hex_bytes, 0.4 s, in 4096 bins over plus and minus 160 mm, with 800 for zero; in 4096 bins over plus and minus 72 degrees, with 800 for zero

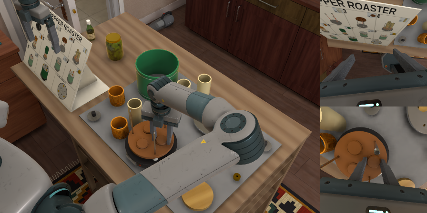R -2 970 698, 0 100 0, 95 0 -31, 45. L -451 759 998, 0 100 0, 84 0 -54, 128. Base. Camera 1056, -1 75 66, 100 1 0

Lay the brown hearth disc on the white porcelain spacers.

80380281C7ED8048016D4800800800800800800000800800800
